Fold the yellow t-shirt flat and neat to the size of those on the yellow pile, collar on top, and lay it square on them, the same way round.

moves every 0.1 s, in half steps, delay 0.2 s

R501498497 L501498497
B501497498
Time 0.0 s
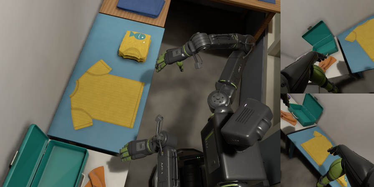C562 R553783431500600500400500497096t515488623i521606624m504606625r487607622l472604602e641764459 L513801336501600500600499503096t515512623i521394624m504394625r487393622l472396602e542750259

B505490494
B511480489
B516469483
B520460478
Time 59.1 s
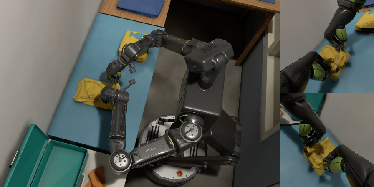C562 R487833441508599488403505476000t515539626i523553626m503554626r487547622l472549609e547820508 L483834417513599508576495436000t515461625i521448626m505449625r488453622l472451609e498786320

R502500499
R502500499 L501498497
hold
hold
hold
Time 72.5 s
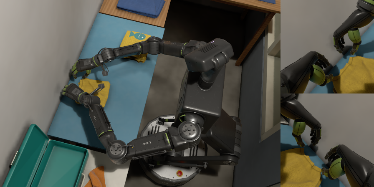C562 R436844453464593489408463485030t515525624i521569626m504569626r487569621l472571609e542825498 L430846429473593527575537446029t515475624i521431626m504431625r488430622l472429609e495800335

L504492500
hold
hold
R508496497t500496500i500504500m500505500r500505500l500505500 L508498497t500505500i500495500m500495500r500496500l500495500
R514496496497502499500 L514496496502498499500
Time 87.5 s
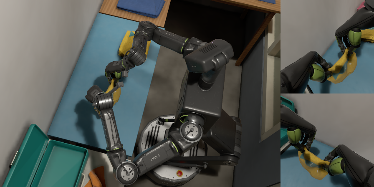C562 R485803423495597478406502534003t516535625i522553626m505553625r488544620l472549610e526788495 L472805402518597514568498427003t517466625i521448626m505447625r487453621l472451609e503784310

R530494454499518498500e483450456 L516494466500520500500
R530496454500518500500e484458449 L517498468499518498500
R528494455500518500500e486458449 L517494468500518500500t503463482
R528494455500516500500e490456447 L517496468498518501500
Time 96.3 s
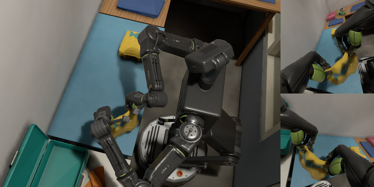C562 R506802385485597483432503574003t514535625i522553626m505554625r488545620l472549610e526746451 L485804373523597504526498404003t518466625i521448626m504448625r487453621l472451609e517786292

B506490463
L502498506498502501500 B508486453
B510483444
B511481435
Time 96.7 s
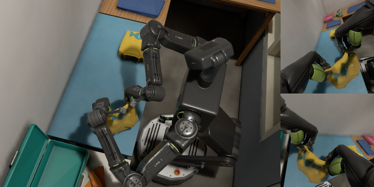C562 R504801397484597484439503579003t514535625i522553626m505554626r488545620l472549610e529746458 L482804386523597502518498402003t518466625i521448626m504448625r487453621l472451609e509786301

B512479429
B512478425
R504498500 B512477423
L504496500 B513477423
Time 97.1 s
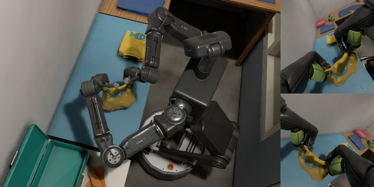C562 R502802428481597488459503591003t514536625i522552626m505554626r488545620l472549610e542746484 L478804423523597496495497400003t519466625i521448626m504449625r487453621l472451609e484786337

B513478425
B512479429
B510480435
B509483443
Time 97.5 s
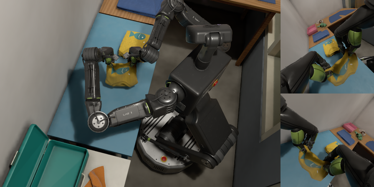C562 R507802455479597492478503597003t513536625i522552626m505554626r488545620l472549610e554746500 L482804456522597491475497403002t519465625i521448626m504449624r487453621l472451609e472786365

B508486452
B507489462
B505492473
B502496486
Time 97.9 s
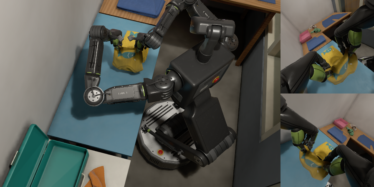C562 R516802478477597496495503600003t513536625i522552626m505555626r488545621l472549610e573746515 L492804483520597488458497409002t520465625i521448626m504449624r487453621l472451609e465786399

hold
hold
hold
hold
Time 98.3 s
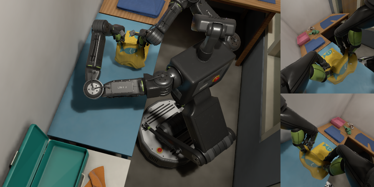C562 R517802481477597497498503600003t513536625i522552626m505555626r488545621l472549610e575746517 L493804486519597487456497410002t520465625i521448626m504449624r487453621l472451609e465786404

hold
hold
hold
hold
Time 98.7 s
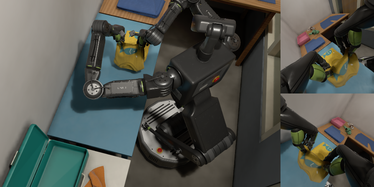C562 R517802481477597497498503600003t513536625i522552626m505555626r488545621l472549610e575746517 L493804486520597487456497410002t520465625i521448626m504449624r487453621l472451609e464786404

hold
R503498501
hold
hold
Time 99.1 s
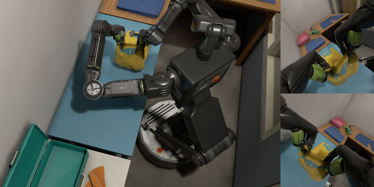C562 R517802481477597497498503600003t513536625i522552626m505555626r488545621l472549610e575746517 L493804486520597487456497410002t520465625i521448626m504449624r487453621l472451609e464786404

hold
hold
hold
hold
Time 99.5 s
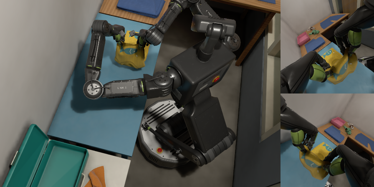C562 R517802481477597497498503600003t513536625i522552626m505555626r488545621l472549610e575746517 L493804486520597487456497410002t520465625i521448626m504449624r487453621l472451609e464786404

hold
hold
hold
hold
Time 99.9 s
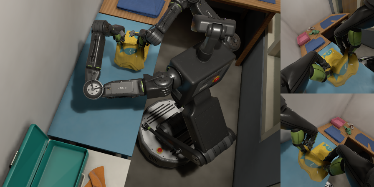C562 R517802481477597497498503600003t513536625i522552626m505555626r488545621l472549610e575746517 L493804486520597487456497410002t520465625i521448626m504449624r487453621l472451609e464786404

hold
hold
hold
hold
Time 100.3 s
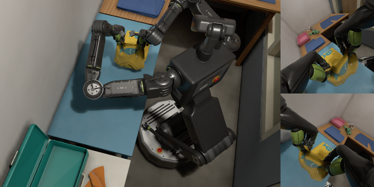C562 R517802481477597497498503600003t513536625i522552626m505555626r488545621l472549610e575746517 L493804486520597487456497410002t520465625i521448626m504449624r487453621l472451609e464786404

hold
hold
hold
R506500506e503496501 L504498507
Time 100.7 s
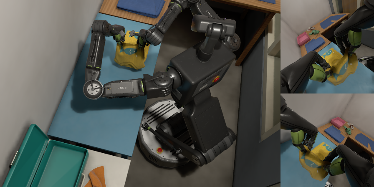C562 R517802481477597497498503600003t513536625i522552626m505555626r488545621l472549610e575746517 L493804486520597487456497410002t520465625i521448626m504449624r487453621l472451609e464786404

R508504509e509490503 L506498513
R509504513e512486504 L506500517
R508502516498502501500e512486504 L506500517498502501500
R508502516e513492509 L508502516
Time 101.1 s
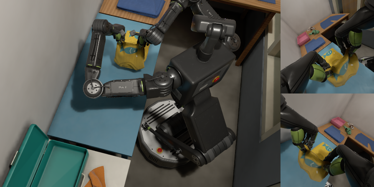C562 R518803483477597497498503600003t513536625i522552626m505555626r488545621l472549610e577744518 L494804488519597487456497410002t520465625i521448626m504449624r487453621l472451609e464786406

R508504516 L509504518
R509504518498500501500 L507504519498500501500
R507504519 L509504521
R509506521497502499500 L509504521498500501500
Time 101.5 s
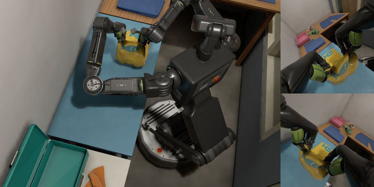C562 R519804486477597496499504600003t513536625i522552626m505555626r488545621l472549610e579743519 L495805492519597486455496411002t520465625i521448626m504449624r487453621l472451609e464786409

R510508522497502499500 L511506521496502500500
R510508522497500502500 L510506522
R510508522497500502500 L508508523498500501500
R510508522 L510508522497500502500
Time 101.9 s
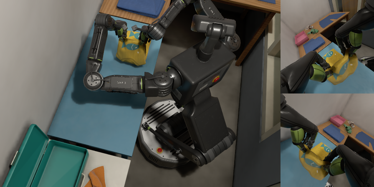C562 R520806491477597494499506600003t513536625i522552626m505555626r488545621l472549610e582745523 L496807496519597484454494411002t520465625i521448626m504449624r487453621l472451609e464787415

R510510522497502499500 L510510522
R509510525496502500500 L509510525496500500500
R510512527495500503500 L509512525494500502500
R509514525495500503500 L512512526494500502500
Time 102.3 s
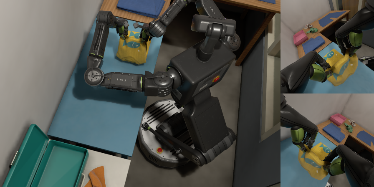C562 R522808496477597491500509600003t513536625i522552626m505555626r488545621l472549610e585747528 L497809501518597482454492411002t520465625i521448626m504449624r487453621l472451609e465787421

R509514525494500502500 L511514524494500502500
R509514525492500503500 L509516525495500503500
R509516525492500503500 L509516525493500504500
R510518527494500502500 L509516525492500503500
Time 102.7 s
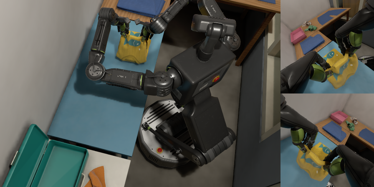C562 R523811501475596487499513599003t513536625i522552626m505555626r488545621l472549610e589750534 L499813507517596477454487412002t520465625i521448626m504449624r487453621l472451609e466788428

R510518527494500502500e522526526 L509516525492500503500
R510518527492500503500e523532528 L509518525494500502500
R509518525492500503500 L510518527494500502500
R509520525494500502500 L509518525492500503500
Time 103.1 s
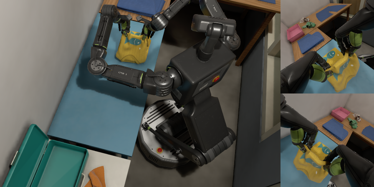C562 R525815507474595481499519598003t513536625i522552626m505555626r488545621l472549610e594754539 L500817512515595471455481413002t520465625i521448626m504449624r487453621l472451609e467788435

R510520527494502502500 L511518524492500503500
R509518525492502503500 L511518524494500502500
R510520522494500502500 L509520525494500502500
R508520523494500502500 L508520523494500502500
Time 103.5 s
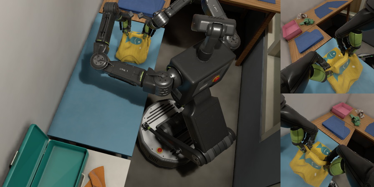C562 R526820512472593476499524597003t513536625i522552626m505555626r488545621l472549610e599760544 L502821518514593466455475414002t520465625i521448626m504449624r487453621l472451609e470789442

R508518523494500502500 L509518521495500503500
R507510515 L506510513497500502500
hold
hold
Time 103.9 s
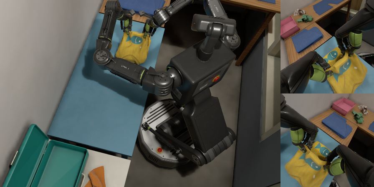C562 R527824517472592472498529596003t513536625i522552626m505555626r488545621l472549610e604764548 L503826523513591462455471415002t520465625i521448626m504449624r487453621l472451609e473790449

hold
hold
hold
R500498500 L502498499
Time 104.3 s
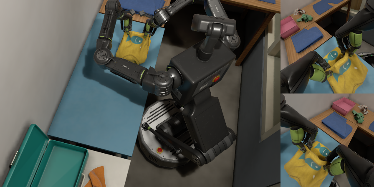C562 R527825517472592472498529596003t513536625i522552626m505555626r488545621l472549610e605764548 L503826523513591462455471415002t520465625i521448626m504449624r487453621l472451609e473790449

hold
R501498497
hold
hold
hold
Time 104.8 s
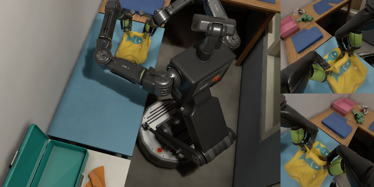C562 R527825517472592472498529596003t513536625i522552626m505555626r488545621l472549610e604764548 L503826523513591462455471415002t520465625i521448626m504449624r487453621l472451609e473790449

R505508508497500502500 L504506509498500501500
R507516519494500502500 L507516519496500500500
R509520525494500502500 L510520522494500502500
R508518523494500502500 L509520521494500502500
R509518521494500502500i497478490 L509518521494500502500
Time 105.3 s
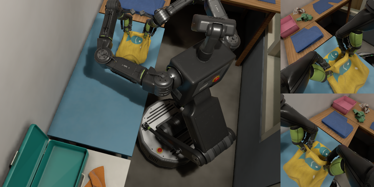C562 R527826519471591470498531595003t513536625i522552626m505555626r488545621l472549610e607766549 L503828525513591460455470416002t520465625i521448626m504449624r487453621l472451609e475790452

R507518519 L507516519495500503500
R507518519497500502500 L506514517497500502500
R507516519497500502500 L506516517497500502500
R506514517496502500500e515506505 L506516517496500500500
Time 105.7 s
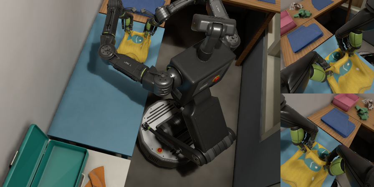C562 R529831524470589466498535594003t513535625i522551626m505554626r488545621l472549610e612771552 L505832530512589456456465417002t520465625i521448626m504449624r487453621l472451609e480791459

R505514516496502500500 L506514517496500500500
R505514516496500500500 L505514516497500502500
R505514516497500502500 L505512516497500502500
R505512516497500502500 L506512513
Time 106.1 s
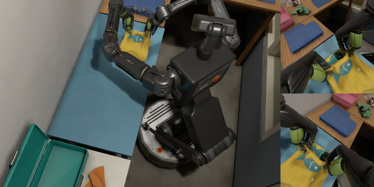C562 R530834527469588464498538593003t513535625i522551626m505554626r488545621l472549610e614772553 L505836533512588453456462419002t520465625i521448626m504449624r487453621l472451609e483792463

R506510513 L506510513498500501500
R505510511497500499500 L503510512498500501500
R505510511 L505508511498500501500
R504508509498500501500 L504510509497500502500
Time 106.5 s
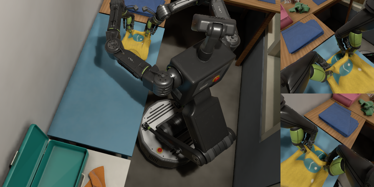C562 R531838531469587461497540591003t513535625i522551626m505554626r488545621l472549610e618776554 L506839537511586451456460420002t520465625i521448626m504449624r487453621l472451609e488792468

R503506508498500501500 L504508507
R503504505 L502502503
hold
L501498497
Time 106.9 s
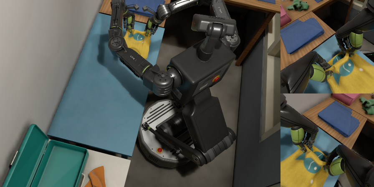C562 R531840533468586460497542591003t513535625i522551626m505554626r488545621l472549610e619777554 L507841539510586449457458420002t520465625i521448626m504449624r487453621l472451609e490793471

hold
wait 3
L498498497
hold
hold
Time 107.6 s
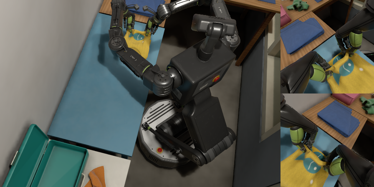C562 R531840534468586459497542591003t513535625i522551626m505554626r488545621l472549610e619777554 L507841540510586450457458420002t520465625i521448626m504449624r487453621l472451609e490793471

hold
R501496502 L503494501
R502496503 L504492502
R502494506498500501500 L503492505
R503494508 L504494507499500498500
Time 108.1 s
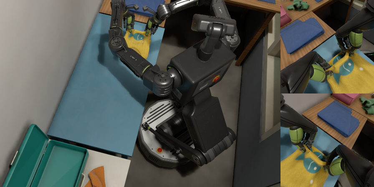C562 R531840534469586459497542591003t513535625i522551626m505554626r488545621l472549610e620777554 L507841540510586449457458420002t520465625i521448626m504449624r487453621l472451609e490792471

R505494508 L505494508497500499500
R505494508 L505494508
R505496511498500501500 L504496509
R503498512 L504496509498500501500
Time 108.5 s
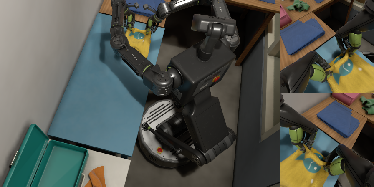C562 R532839536468585459497543590003t513535625i522551626m505554626r488545621l472549610e621777555 L507840542510585449457457421002t519465625i521448626m504449624r487453621l472451609e493791473

R505498511497500499500 L504498509
R504500509496500500500 L505500508497500502500
R504504507 L505502508
R505504508497500502500 L505504508496500500500
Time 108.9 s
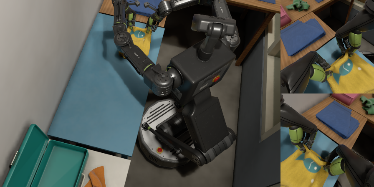C562 R533839539468585457497544590003t513535625i522551626m505554626r488545621l472549610e623777555 L508840544510585448457456421002t519465625i521448626m504449624r487453621l472451609e497790477

R504504509 L504506507496500500500
R503506508496502500500 L503506505
R502506503 L502506503498500501500
R501504502498500501500 L502504499497500502500e567486530
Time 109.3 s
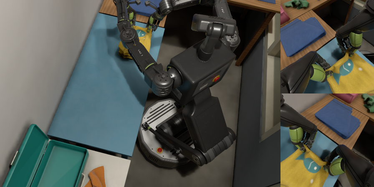C562 R533840541467583455496546589003t513535625i522551626m505554626r488545621l472549610e625779555 L509841547510583445457453423002t519465625i521448626m504449624r487453621l472451609e505789482

Le553488523
hold
hold
hold
